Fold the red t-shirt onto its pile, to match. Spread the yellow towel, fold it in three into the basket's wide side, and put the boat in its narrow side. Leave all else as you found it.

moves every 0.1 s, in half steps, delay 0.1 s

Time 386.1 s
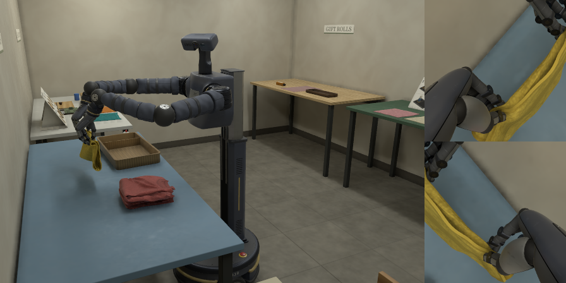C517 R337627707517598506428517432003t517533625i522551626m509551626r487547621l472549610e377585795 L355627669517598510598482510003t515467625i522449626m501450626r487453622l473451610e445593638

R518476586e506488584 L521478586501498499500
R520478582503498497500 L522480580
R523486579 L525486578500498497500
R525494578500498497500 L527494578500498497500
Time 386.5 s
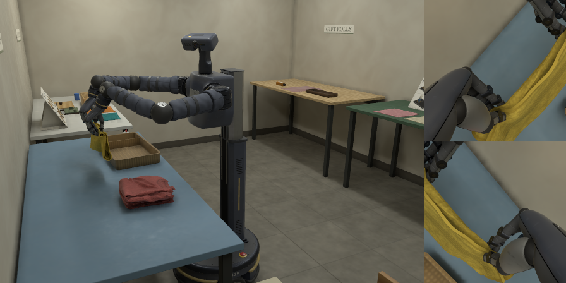C517 R342623725518598507429518432003t517533625i522550626m509551626r487547621l472549610e379583813 L360623687517598510598482511003t514467625i522449626m501450626r487453622l473451610e441591642

R526500576502498496500 L527498578
R526500576 L528500575501498499500
R526500573503498497500 L528500572502498496500
R526500573503496497500 L528500572
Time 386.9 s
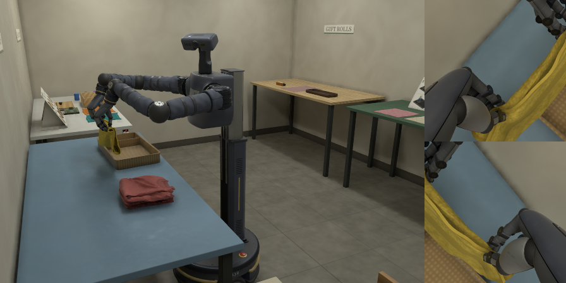C517 R347622742520598508430520431003t517533625i522550626m509551626r487547621l472549609e384585828 L366623704519598511597480513003t514467625i522449626m501450626r487453622l473451610e438592647

R525500575 L528500575501498499500e482492527
R526500576500498497500e538496566 L528500575501498499500e480492532
R526498576500498497500 L528498572502498496500
R528498572502498496500 L528498572
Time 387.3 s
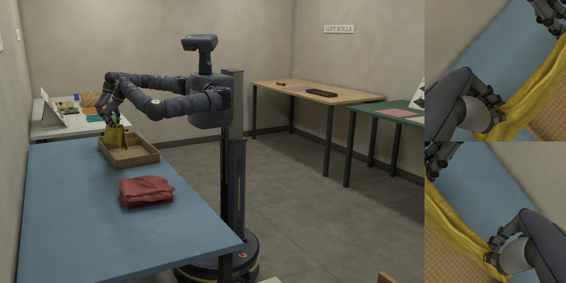C517 R353622758521597509432521430003t517533625i522550626m509551626r487547621l472549609e393585843 L372623720520597512597479514003t514467625i522449626m501450626r487453622l473451610e433591654

R531504564 L535504565502500496500
R535506557503498494500 L538508557502498496500
R540508553505498493500 L540508553503498494500
R540508553 L541508552503498494500
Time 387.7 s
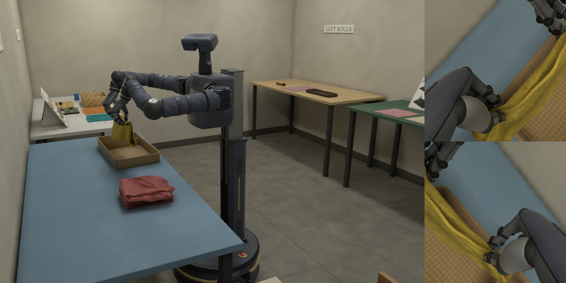C517 R361624771524596511433525430003t517533625i522550626m509551626r487547621l472549610e402585853 L380624734523596514596476515003t514467625i522450626m501450626r487453622l473451610e430592661

R540508553503500494500 L543508553503500494500e489492526
R538506554503500494500 L543508556503500494500e490474522
R538506554503498494500 L541506554503498494500e489456524
R537512550503498494500 L537510550502498496500e492454524
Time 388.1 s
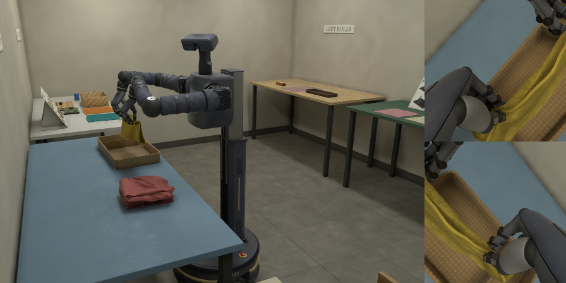C517 R369625783527595513434528430003t517533625i522550626m508551626r487547621l472549610e412585862 L390626746526595516595472515003t514467625i522450626m501450626r487453622l473451610e428587666

R527528532503500494500 L527526532502500496500e497468511
R513540515 L515538513502500496500e500482503
R508548503503500497500 L507548502e500504500
R507550502 L506550500502500496500e499524499
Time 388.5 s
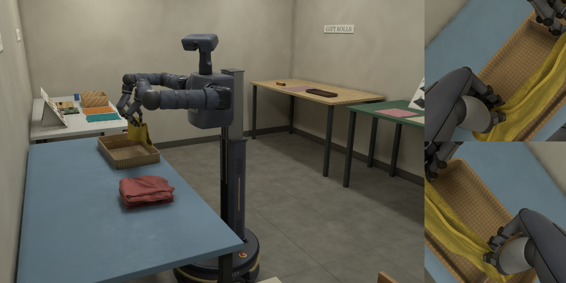C517 R374634788530594515435531430003t517533625i522550626m508551626r487547621l472549610e418587866 L394634751528595516594469516003t514467625i522450626m501450626r487453622l473451610e427584669

R507548505501500499500e504496502 L508548503e500528497
R508544506501500499500e504502502 L508546503501500499500e501524499
R507526505501500499500 L507528502
R503508500
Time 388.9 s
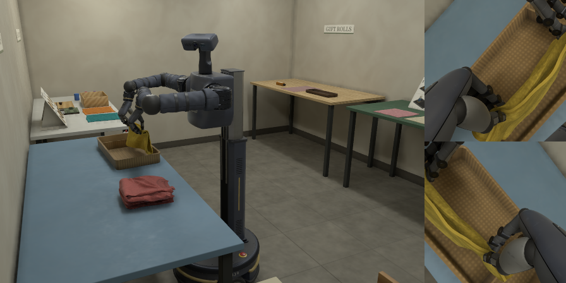C517 R375642789531594516436533431003t517533625i522550626m508551626r487547621l472549610e419587866 L396643751530594517593468515003t514467625i522450626m501450626r487453622l473451610e427588668

L500500497
hold
hold
hold
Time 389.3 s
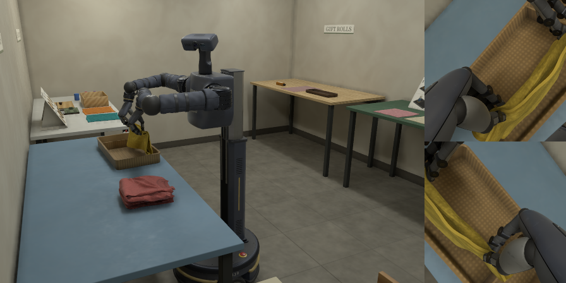C517 R375642789531594516436533431003t517533625i522550626m508551626r487547621l472549609e418587866 L396643751530594517593468515003t514467625i522450626m501450626r487453622l473451610e427588668

hold
hold
hold
hold
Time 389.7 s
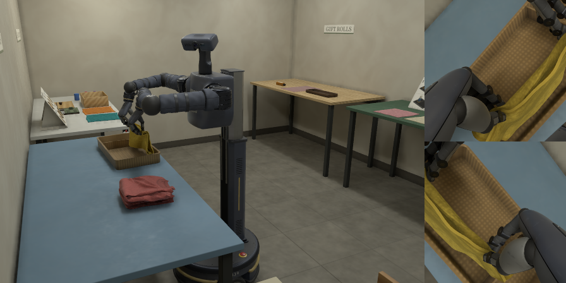C517 R375642789531594516436533431003t517533625i522550626m508551626r487547621l472549609e418587866 L395643751530594517593468515003t514467625i522450626m501450626r487453622l473451610e427588668

hold
hold
hold
hold
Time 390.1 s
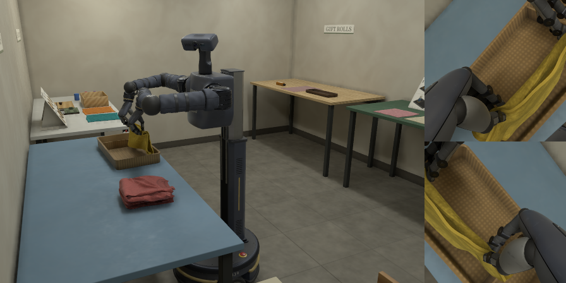C517 R375642789531594516436533431003t517533625i522550626m508551626r487547621l472549609e418587866 L395643751530594517593468515003t514467625i522450626m501450626r487453622l473451610e427588668

hold
hold
hold
hold
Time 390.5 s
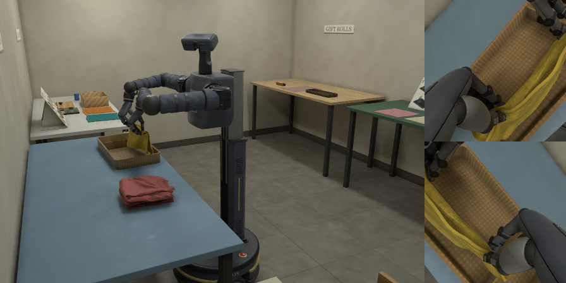C517 R375642789531594516436533431003t517533625i522550626m508551626r487547621l472549609e418587866 L395643751530594517593468515003t514467625i522450626m501450626r487453622l473451610e427588668

hold
hold
hold
hold
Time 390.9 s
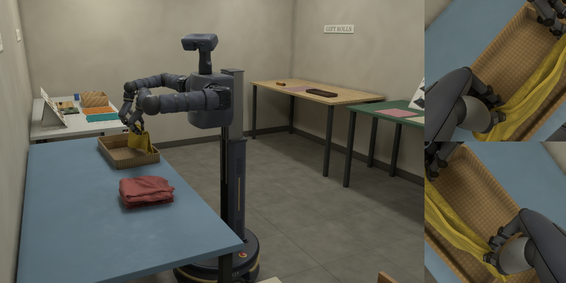C517 R375642789531594516436533431003t517533625i522550626m508551626r487547621l472549609e418587866 L395643751530594517593468515003t514467625i522450626m501450626r487453622l473451610e427588668

hold
hold
hold
hold
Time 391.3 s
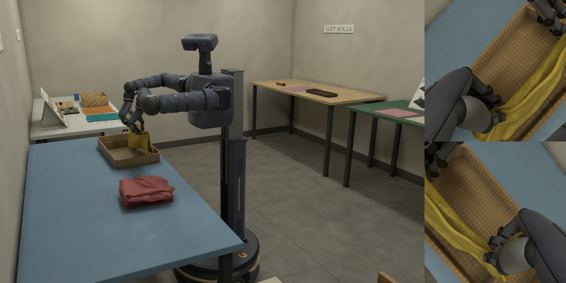C517 R375642789531594516436533431003t517533625i522550626m508551626r487547621l472549610e418587866 L395643751530594517593468515003t514467625i522450626m501450626r487453622l473451610e427588668

hold
hold
hold
hold
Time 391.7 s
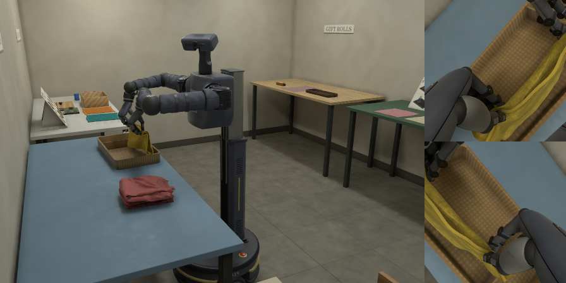C517 R375642789531594516436533431003t517533625i522550626m508551626r487547621l472549610e418587866 L395643751530594517593468515003t514467625i522450626m501450626r487453622l473451610e427588668

hold
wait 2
R497510497500500497500 L499510496500500497500
R497522494 L499522493502500496500
R498526491502500496500 L498526491502500496500
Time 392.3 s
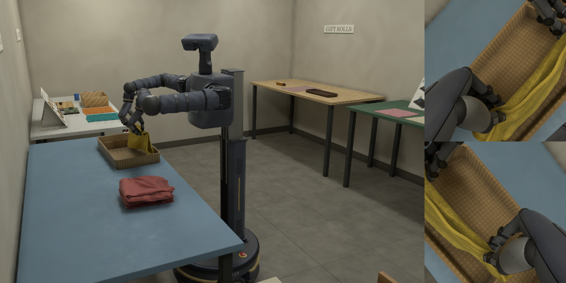C517 R375645788532593516436534431003t517533625i522550626m508551626r487547621l472549610e417587866 L395645751531593518593466515003t514467625i522450626m501450626r487453622l473451610e428590668

R496526490 L495524491502500496500
R486528488501500499500 L486528488
R477532486 L478532485
R472536485 L472536485
